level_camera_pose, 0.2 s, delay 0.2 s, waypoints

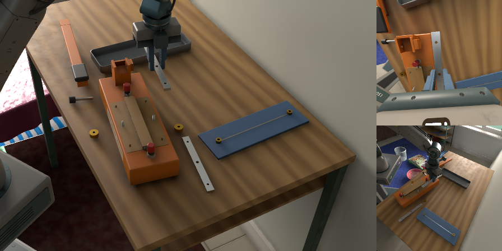R -52 758 1056, -1 100 -1, 95 1 33, 17. Base. Camera 909, 3 68 74, 100 -4 0
R487689514499600499595501533017 B500500500

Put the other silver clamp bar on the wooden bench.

R493708525501600501595499532000
